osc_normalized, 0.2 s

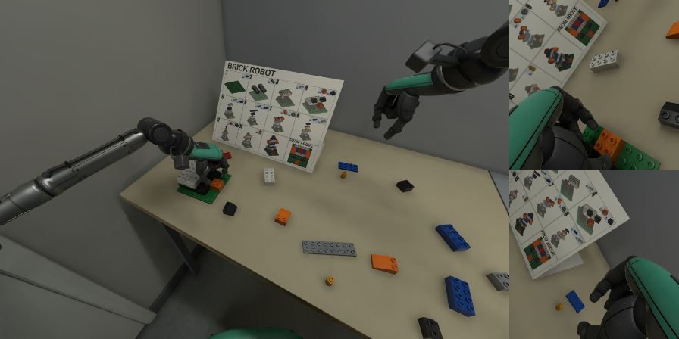R 488 -307 243, 0 -1 -100, 100 10 0, 15, tips 15 25 125, 15 68 125, 6 44 75, -10 40 67, -22 39 60. L 527 100 52, -1 -1 -100, -52 85 -1, 21, tips 15 -22 124, 15 -72 125, 7 -44 72, -10 -40 63, -22 -40 58. Base. Head -2 40. Camera 124 -3 484, 71 -3 -71, -4 -100 0

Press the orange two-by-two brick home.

[0.000, 0.000, 0.000, 0.000, 0.000, 0.000, 0.67, 0.000, 0.000, 0.000, 0.000, 0.000, 0.000, 0.000, 0.000, 0.000, 0.000, 0.000, 0.000, 0.000, 0.000, 0.000, 0.007, -0.002, 0.003, 0.005, -0.015, -0.218, 0.56, 0.000, 0.000, 0.000, 0.000, 0.000, 0.000, 0.000, 0.000, 0.000, 0.000, 0.000, 0.008, 0.000, 0.000, 0.000, 0.000, 0.000, 0.000, 0.000, 0.000]
